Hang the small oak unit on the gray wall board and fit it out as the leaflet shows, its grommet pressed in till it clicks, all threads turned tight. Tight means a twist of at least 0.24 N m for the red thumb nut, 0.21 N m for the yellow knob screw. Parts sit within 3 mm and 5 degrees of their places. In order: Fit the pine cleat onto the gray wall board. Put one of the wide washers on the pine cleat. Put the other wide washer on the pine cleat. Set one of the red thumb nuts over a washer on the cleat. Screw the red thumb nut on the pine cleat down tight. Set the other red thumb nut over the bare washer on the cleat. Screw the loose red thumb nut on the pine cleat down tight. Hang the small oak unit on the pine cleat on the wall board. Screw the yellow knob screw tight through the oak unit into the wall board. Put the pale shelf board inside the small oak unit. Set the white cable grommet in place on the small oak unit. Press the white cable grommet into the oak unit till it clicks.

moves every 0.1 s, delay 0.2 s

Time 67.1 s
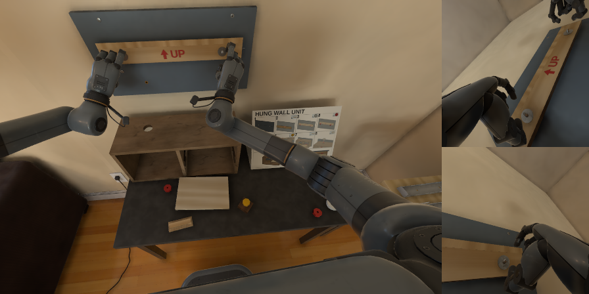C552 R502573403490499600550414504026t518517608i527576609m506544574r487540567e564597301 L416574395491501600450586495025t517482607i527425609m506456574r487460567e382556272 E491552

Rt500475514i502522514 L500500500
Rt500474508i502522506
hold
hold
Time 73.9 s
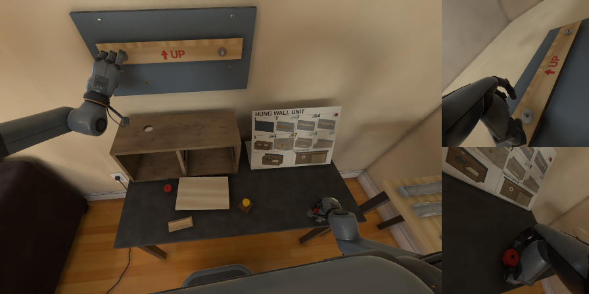C552 R604698316501600501549499587025t517518624i526574625m506544574r487540567e617584239 L416574395491501600450586495025t517482607i527425609m506456574r487460567e382556272 E491552

Rt500505500i500494500
Rt500505500i500494500
Rt500503499i500496499r500500499
Rt500508498i499491497m500500498r500500498
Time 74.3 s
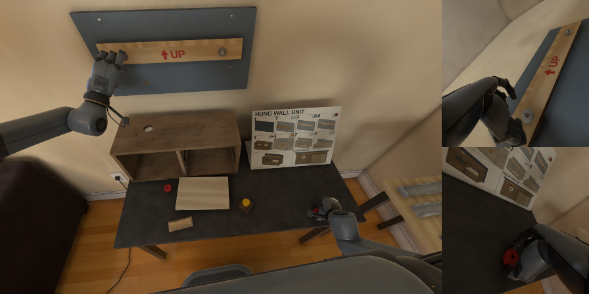C552 R604698316501600501549499587017t517522624i525569626m506544574r487540567e617584239 L416574395491501600450586495025t517482607i527425609m506456574r487460567e382556272 E491552

Rt502514496i499485495m500500497r500500497
Rt502517496i499485495r500500497
Ri499485495m500500497r500500497
Rm500500497r500500497
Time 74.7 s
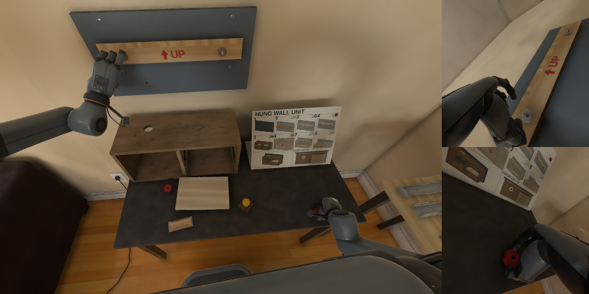C552 R604698316501600501549499587015t516523623i525567625m506544572r487540565e617584239 L416574395491501600450586495025t517482607i527425609m506456574r487460567e382556272 E491552

R499496500m500500497r500500497
R499490500t504516496m500500497r500500497
R500489500
R500494499m500500497r500501497
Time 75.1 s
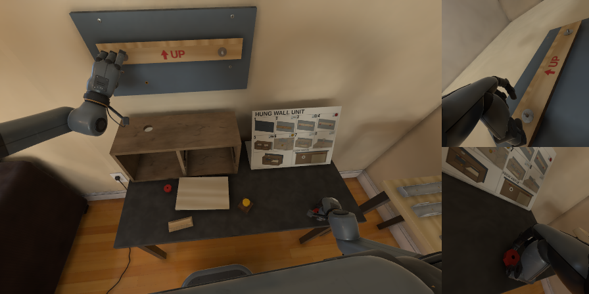C552 R603697316501600501549498587015t515523623i525566625m506544569r487540561e618583239 L416574395491501600450586495025t517482607i527425609m506456574r487460567e382556272 E491552

hold
Ri499484495m500500497r500501498
hold
R500487501m500501498r500501499
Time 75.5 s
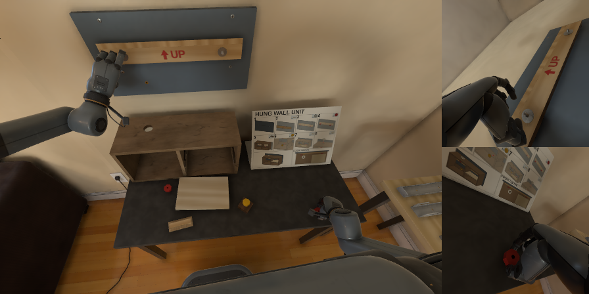C552 R603695316501600501549499587015t516524623i525567625m506544566r487541558e619581239 L416574395491501600450586495025t517482607i527425609m506456574r487460567e382556272 E491552

R500464502500499500500e513465505
R493451506502497499500e514457508
R481453514505493497500e509467508
R473459521508490495500
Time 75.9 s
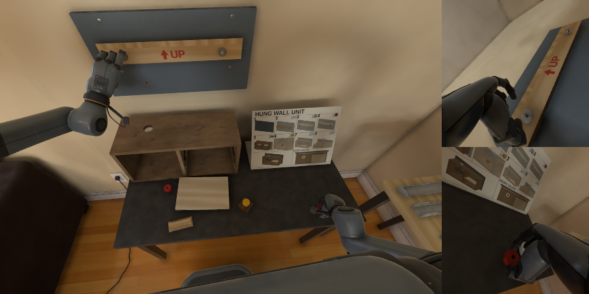C552 R603684317501600502548498588015t516524623i525567625m506545564r487542557e623570241 L416574395491501600450586495025t517482607i527425609m506456574r487460567e382556272 E491552

R468463526510489494500
R466465528512488494500
R465464529512488494500
R466464528512488493500e499505508
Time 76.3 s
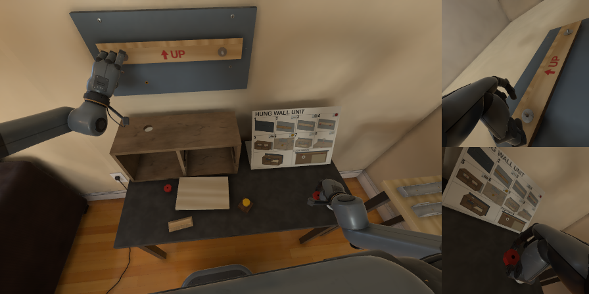C552 R591666326508599515534483592015t516524623i525567625m506545564r487542557e624566243 L416574395491501600450587495025t517482607i527425609m506456574r487460567e382556272 E491552

R466465527513488493500e498507510
R465465526513488493500e497509511
R465465526513487492500
R465465525513487491500t505516496r500501499
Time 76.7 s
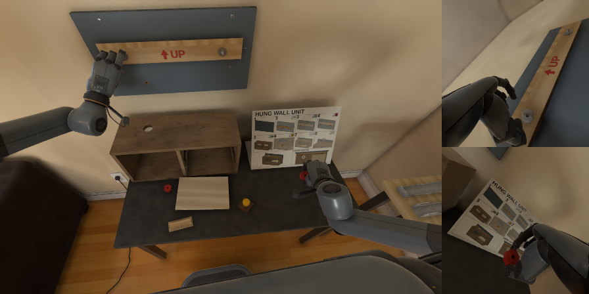C552 R576650339513593535514463592015t516524623i525567625m506545564r487542557e623569248 L416574395491501600450587495025t517482607i527425609m506456574r487460567e382556272 E491552

R465465524514487491500
R464465524514487491500
R464465523515487490500e493511518
R464465523515487489500
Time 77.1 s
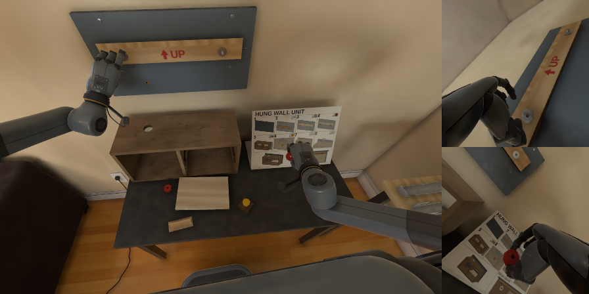C552 R561634351517581556490445583016t517523623i525567625m506545564r486543556e620575253 L416574395491501600450586495025t517482607i527425609m506456574r487460567e382556272 E491552

R464465522515486489500
R464464521515486489500
R464464520516487488500
R464464519516487487500
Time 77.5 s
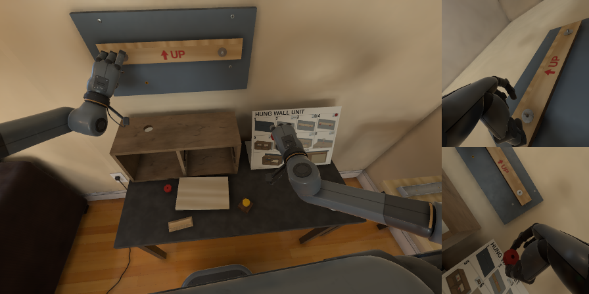C552 R545618362516563576465432564016t517523623i525567625m506545564r486543556e617580262 L416575395491501600450586495025t517482607i527425609m506456574r487460567e382556272 E491552

R463464519516487487500e491500526
R464464518516487487500
R464463518516487486500
R464464517516487485500
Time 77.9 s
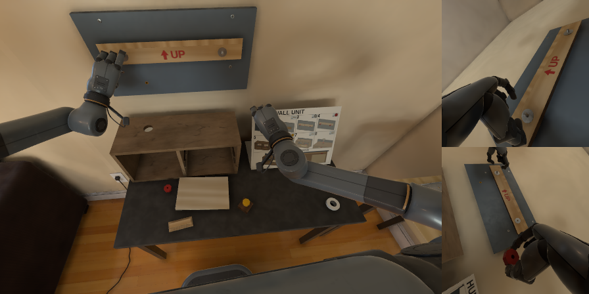C552 R528601371511539591441429537016t517523623i525567625m506545564r486543556e612581273 L416574395491501600450586495025t517482607i527425609m506456574r487460567e382556272 E491552

R463464516517487485500
R464464517516488486500
R467466520515489487500
R473474525511492490500t502516496e484486529
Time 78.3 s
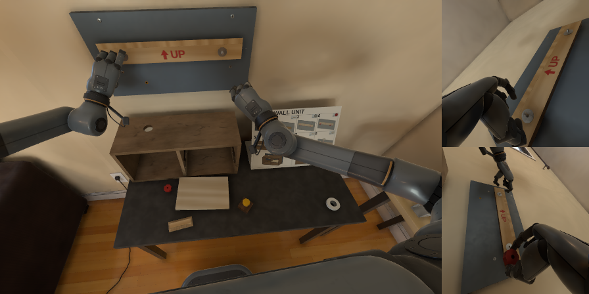C552 R512584378499513599421439507016t518523623i525567625m506545564r486543556e606579284 L416574395491501600450586495025t517482607i527425609m506456574r487460567e382556272 E491552

R482485533505495494500e482489527
R490494529e485494519
R497498515500499500500
hold
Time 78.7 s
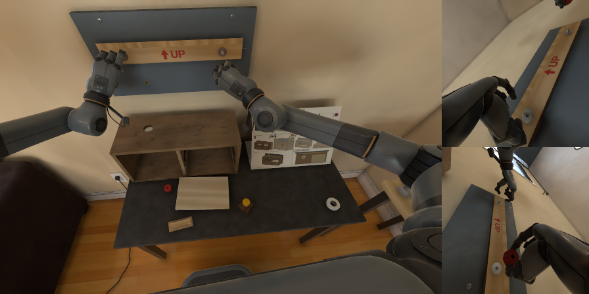C552 R501573390490500600414450491016t517523623i525567625m506545564r486543556e599575295 L416574395491501600450587495025t517482607i527425609m506456574r487460567e382556272 E491552

hold
hold
hold
hold
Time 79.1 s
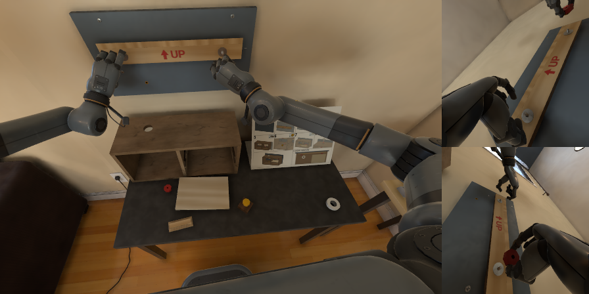C552 R501573392490500599414450491016t517523623i525567625m506545564r486543556e599575296 L416574395491501600450586495025t517482607i527425609m506456574r487460567e382556272 E491552

hold
hold
hold
hold
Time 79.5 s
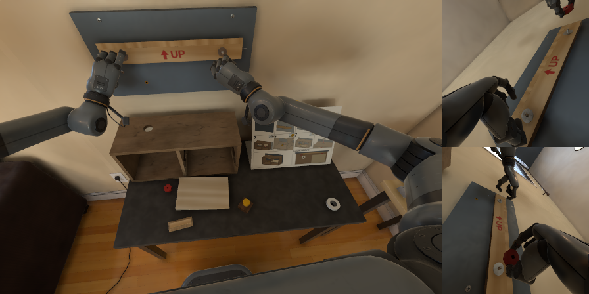C552 R501573392490500599414450491016t517523623i525567625m506545564r486543556e599575296 L416574395491501600450586495025t517482607i527425609m506456574r487460567e382556272 E491552

R501498510
R502496519
R501495522499500500500
R500497520
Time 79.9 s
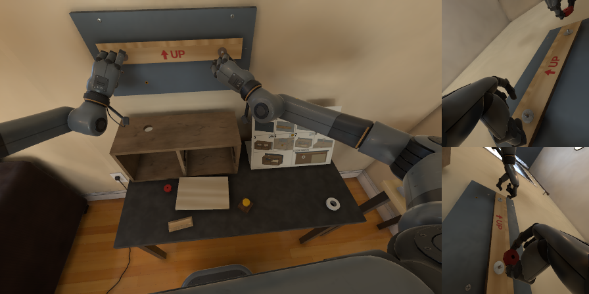C552 R501573396490500599414450491016t517523623i525567625m506545564r486543556e598574298 L416574395491501600450586495025t517482607i527425609m506456574r487460567e382556272 E491552

R500498516
R500499512
R500500506500501500500
R500500502
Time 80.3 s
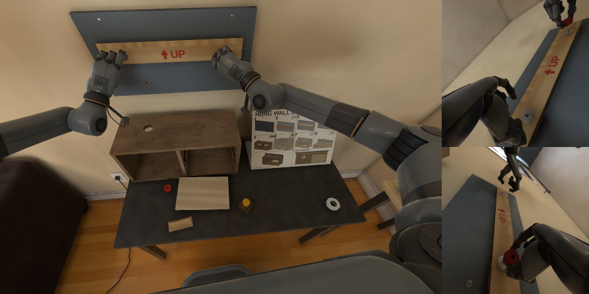C552 R501572404490501599414450491016t517523623i525567625m506545564r486543556e595571301 L416574395491501600450587495025t517482607i527425609m506456574r487460567e382556272 E491552

hold
hold
hold
hold
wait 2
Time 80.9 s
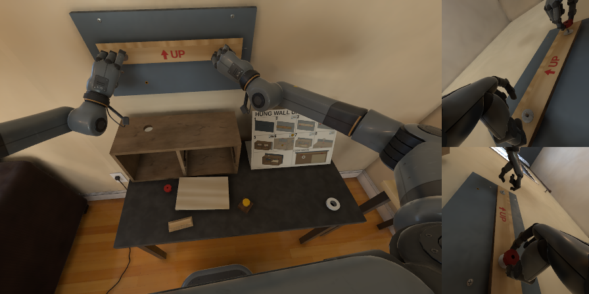C552 R501572404490501600414450492016t517523623i525567625m506545564r486543556e594572302 L416574395491501600450586495025t517482607i527425609m506456574r487460567e382556272 E491552

hold
hold
R499500501
hold
R499500501
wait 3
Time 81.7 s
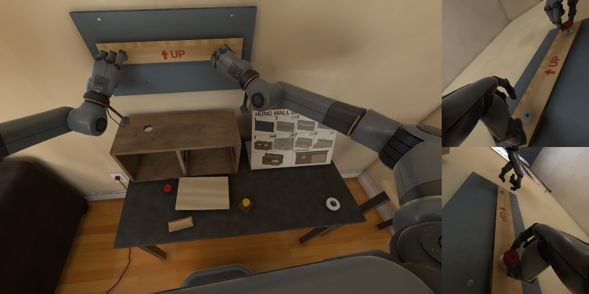C552 R501572405490501600414450492016t517523623i525567625m506545564r486543556e593572302 L416574395491501600450587495025t517482607i527425609m506456574r487460567e382556272 E491552

R500500500499500503500
R500500500499500507500
R501500500499500512500
R501500501499500515500
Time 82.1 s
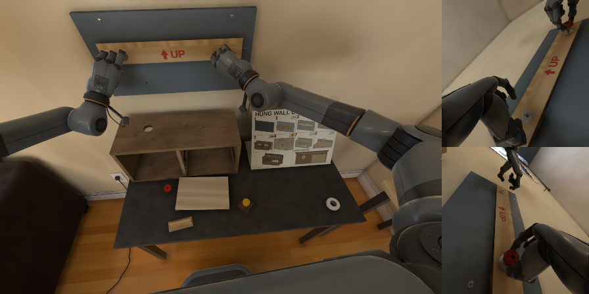C552 R500572405490501600417445492016t517523623i525567625m506545564r486543556e593573302 L416574395491501600450586495025t517482607i527425609m506456574r487460567e382556272 E491552

R500501501499500516500
R500500500499500516500
R500500499498500516500
R500501499498500515500
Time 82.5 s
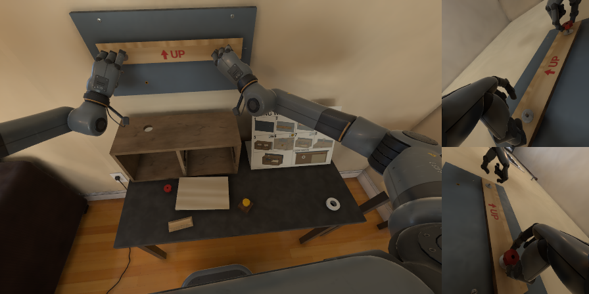C552 R501572405490501599432427493016t516523623i525567625m506545564r486543556e590578302 L416574395491501600450586495025t517482607i527425609m506456574r487460567e382556272 E491552

R501500500499500509500
R501500500500500503500
hold
hold
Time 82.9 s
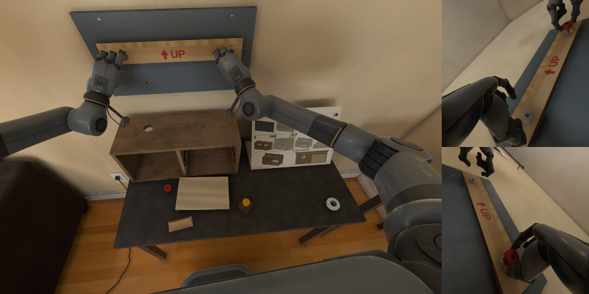C552 R501572405489501599443418495016t516523623i525567625m506545564r486543556e588581302 L416574395491501600450587495025t517482607i527425609m506456574r487460567e382556272 E491552

Rt504516496
hold
hold
hold
hold
